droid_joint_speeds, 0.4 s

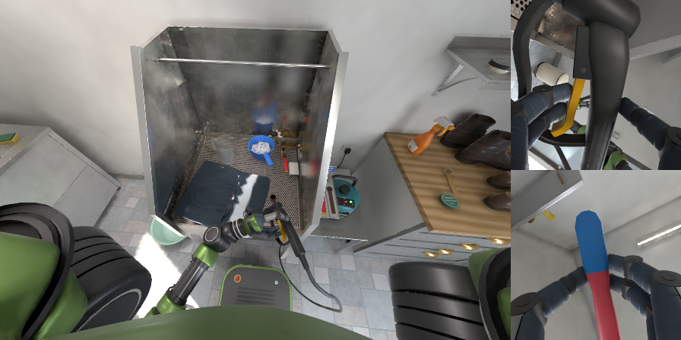R joints -78 -45 28 -50 -103 158, 159 -674 939, 61 -11 78, -24 92 32, 13, tips 0 -14 144, 12 17 146, -12 15 146. L joints -26 -33 126 115 -42 89, 304 -78 1029, 21 -92 -34, 36 -25 90, 46, tips 0 30 144, 12 -31 146, -12 -36 146. Torso joints 655. Base. Head 5 55. Camera 102 4 1651, 57 5 -82, 9 -100 0

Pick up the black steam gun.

[0.00, 0.00, 0.00, 0.00, 0.00, 0.00, 1.00, 0.000, 0.000, 0.000, 0.000, 0.000, 0.000, 0.000, 0.000, 0.000, -0.26, -0.22, 0.19, 0.02, 0.37, 0.06, 0.75, 0.000, 0.000, 0.000, 0.000, 0.000, 0.000, 0.000, 0.000, 0.000, 0.000, 0.000, 0.000, 0.000, 0.00, 0.00]
